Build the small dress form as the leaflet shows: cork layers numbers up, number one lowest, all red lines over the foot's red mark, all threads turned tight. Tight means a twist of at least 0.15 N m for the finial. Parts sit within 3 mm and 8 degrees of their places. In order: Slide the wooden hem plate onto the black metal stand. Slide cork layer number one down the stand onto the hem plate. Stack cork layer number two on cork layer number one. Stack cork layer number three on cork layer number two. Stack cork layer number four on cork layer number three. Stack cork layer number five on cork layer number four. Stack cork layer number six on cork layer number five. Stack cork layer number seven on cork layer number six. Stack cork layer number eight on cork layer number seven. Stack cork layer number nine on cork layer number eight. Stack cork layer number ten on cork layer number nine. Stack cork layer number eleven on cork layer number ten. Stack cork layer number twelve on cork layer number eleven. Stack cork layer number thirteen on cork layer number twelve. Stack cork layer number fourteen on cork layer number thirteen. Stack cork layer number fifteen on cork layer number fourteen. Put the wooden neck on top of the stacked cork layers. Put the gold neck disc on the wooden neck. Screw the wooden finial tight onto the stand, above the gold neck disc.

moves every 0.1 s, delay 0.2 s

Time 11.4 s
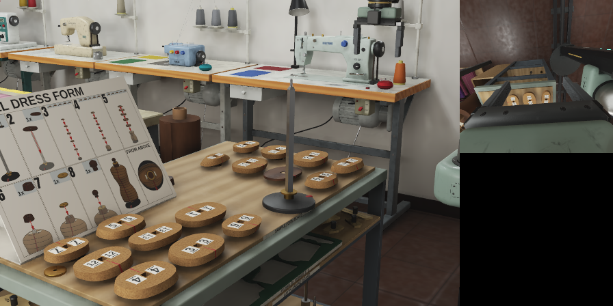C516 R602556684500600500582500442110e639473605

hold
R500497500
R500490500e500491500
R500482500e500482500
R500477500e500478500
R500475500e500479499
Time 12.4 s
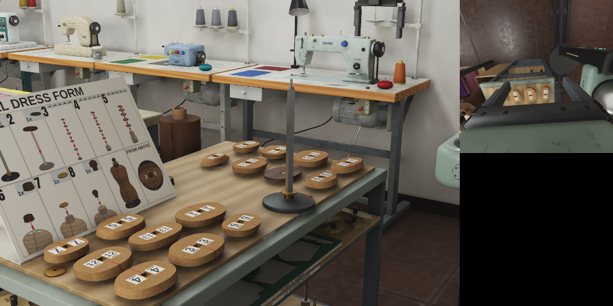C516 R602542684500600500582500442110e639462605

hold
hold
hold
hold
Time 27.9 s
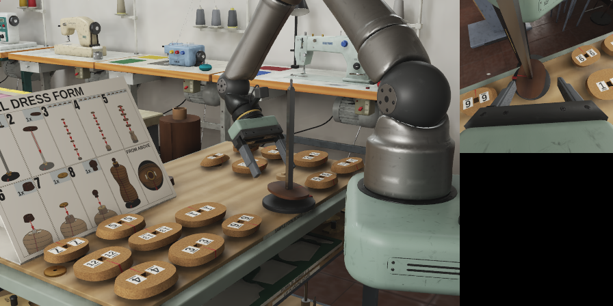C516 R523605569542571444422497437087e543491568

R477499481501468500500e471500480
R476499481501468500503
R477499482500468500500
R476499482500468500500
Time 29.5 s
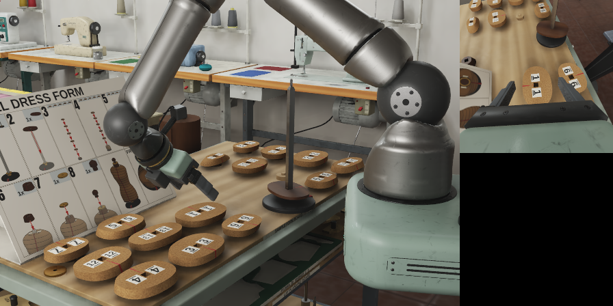C516 R483606540548571552573499432090e506492531

hold
R500500500
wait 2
R503504503
R505509505
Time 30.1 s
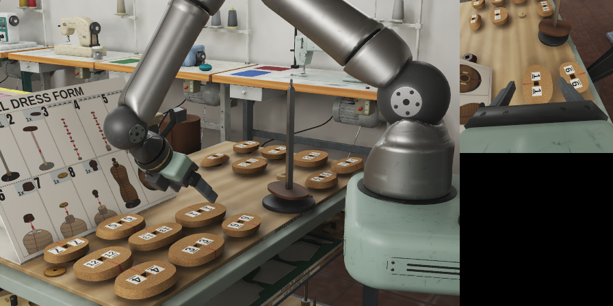C516 R482606540547571553575500433090e505493531

R507516507
R508522507
R506522505
R502518503500500501500e494512506
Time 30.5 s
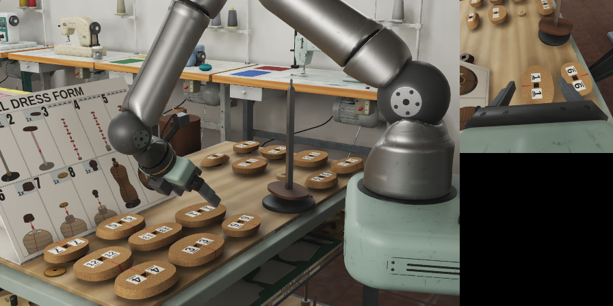C516 R484610542547571553575500433090e504495532

R500512501
R500508500
hold
R500501500500500500483
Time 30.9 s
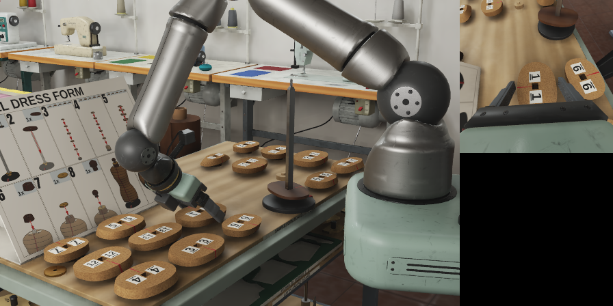C516 R486618543547571553574500433090e501500534

hold
hold
hold
R500499500500500500492
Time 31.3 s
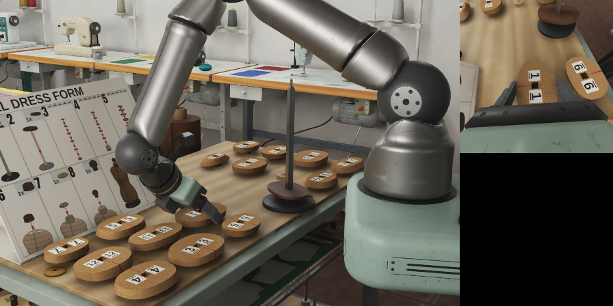C516 R486619543547571553574500433079e501501534

R500494500
R500486500
R501476500500502500500
R503467501500504500500
R509458504500510499500
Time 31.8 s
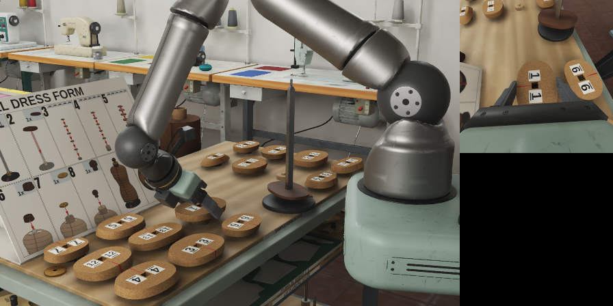C516 R486615543547571552574500433078e502498533

R515453506500517499500e528473505
R518452507501522499500e529475507
R520453508501524498500
R520454508500525498500
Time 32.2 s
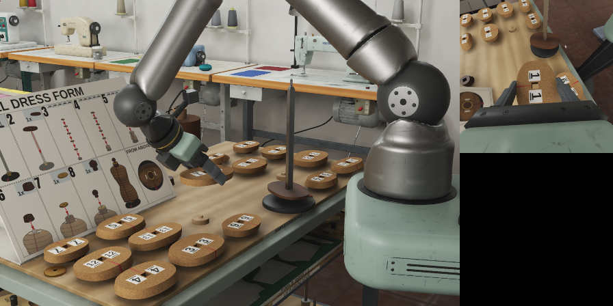C516 R490596545556571543560500420078e512487534

R520455508500525499500
R520455508500525499500
R520456508500525498500
R520457509500526498500
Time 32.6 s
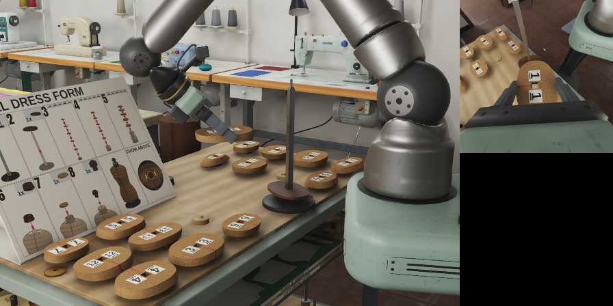C516 R499576549569570519527500404078e525477535

R521459510500526499500
R522461511500526499500
R524463512500526499500
R525468513500527499500
